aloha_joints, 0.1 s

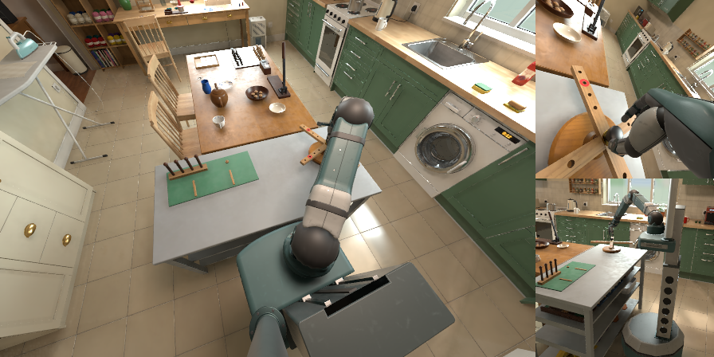R joints 43 59 74 10 0, 586 -476 175, 1 0 -100, 72 -69 0, 23, tips 15 20 124, 15 73 126, 7 44 74. Torso joints 729. Base. Head -22 57. Camera 4 146 907, 50 -21 -84, -38 -93 0
[0.756, 1.024, 1.295, 0.173, 0.008, 0.24, 0.015, 0.020, 0.124, 0.015, 0.073, 0.126, 0.007, 0.044, 0.074, 0.729, 0.000, 0.000, 0.000, -0.389, 0.995]

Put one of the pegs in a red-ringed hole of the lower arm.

[0.703, 0.970, 1.410, 0.099, 0.042, 0.19, 0.015, 0.023, 0.124, 0.015, 0.069, 0.125, 0.007, 0.044, 0.074, 0.729, 0.000, 0.000, 0.000, -0.387, 0.995]
